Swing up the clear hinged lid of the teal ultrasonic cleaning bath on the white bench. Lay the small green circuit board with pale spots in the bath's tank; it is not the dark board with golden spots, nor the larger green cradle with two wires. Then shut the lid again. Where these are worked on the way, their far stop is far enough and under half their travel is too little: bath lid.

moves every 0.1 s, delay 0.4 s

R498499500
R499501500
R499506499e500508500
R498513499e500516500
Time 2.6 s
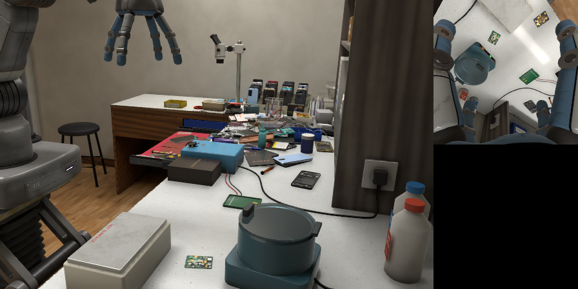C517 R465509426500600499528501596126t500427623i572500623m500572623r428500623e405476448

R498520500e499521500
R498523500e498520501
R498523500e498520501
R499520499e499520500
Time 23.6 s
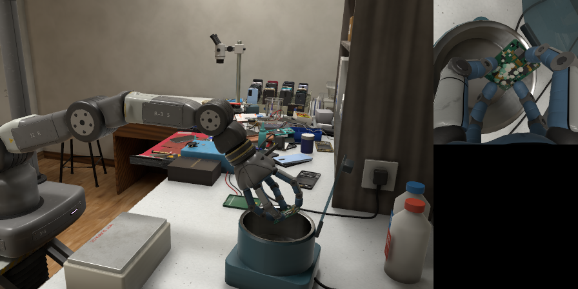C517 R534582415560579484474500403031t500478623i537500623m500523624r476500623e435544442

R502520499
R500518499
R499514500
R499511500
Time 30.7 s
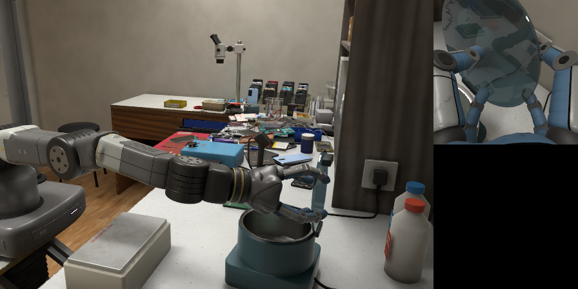C517 R544566399596520517511528405065t500461623i540500623m500539623r460500623e430558424

R492498503483495504500
R491501503484495505500
R490501503484495506500
R489503504484495507500
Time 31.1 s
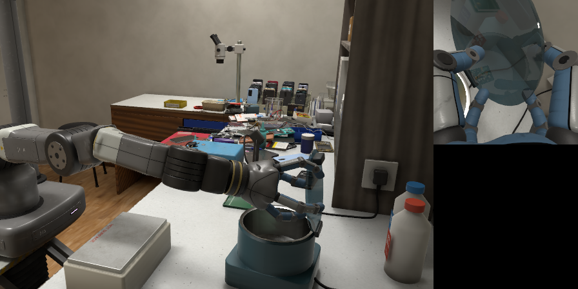C517 R542566400594530519519503402065t500461623i540500623m500539623r460500623e430554424

R488504507484496508500
R487505510485497509500
R486506513485499509500
R486507515485500509500
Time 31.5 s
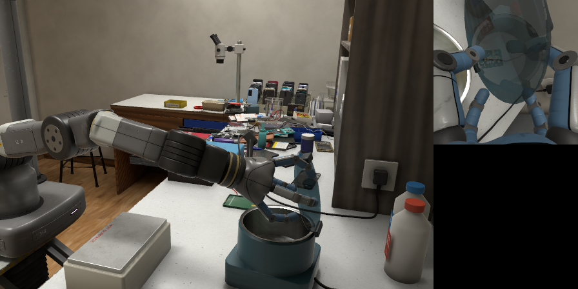C517 R539567401590541517527480406065t500461623i540500623m500539623r460500623e428544426

R485509518485501510500
R485511519486501509500
R485511518489502507500
R486510516493503506500
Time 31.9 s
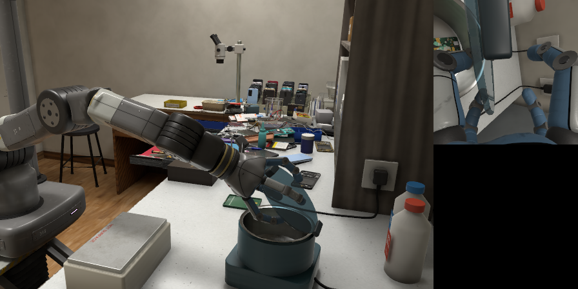C517 R533570405583555508533462413065t500461623i540500623m500539623r460500623e425531433

R488509514496504506500
R489508513498505505500
R490507512499506504500
R491505511500506503500
